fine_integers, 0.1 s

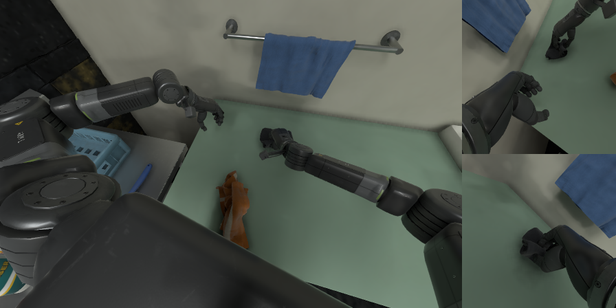R 534 58 25, 31 17 -93, 81 47 36, 6, tips 17 40 122, 20 62 125, 4 62 124, -13 60 122, -28 61 110. L 431 298 132, 0 0 -100, -84 54 0, 46, tips 15 -16 124, 21 -77 125, 4 -77 125, -13 -78 121, -28 -80 109. Base. Head 26 54. Camera 73 33 578, 50 25 -83, 43 -90 -1
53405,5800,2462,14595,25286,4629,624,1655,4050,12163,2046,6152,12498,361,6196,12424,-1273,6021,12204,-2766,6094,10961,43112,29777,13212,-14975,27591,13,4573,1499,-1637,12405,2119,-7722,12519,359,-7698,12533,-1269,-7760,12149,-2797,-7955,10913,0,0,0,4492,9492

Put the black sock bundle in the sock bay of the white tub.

53673,5889,2399,14628,25292,4598,0,1855,6101,11261,2046,4705,11995,462,5453,12223,-1274,5678,12156,-2766,5900,10961,43143,29777,13198,-14979,27595,16,4595,1506,-1614,12406,2113,-7651,12520,363,-7659,12528,-1264,-7693,12152,-2792,-7974,10911,-3,24,4,4490,9492
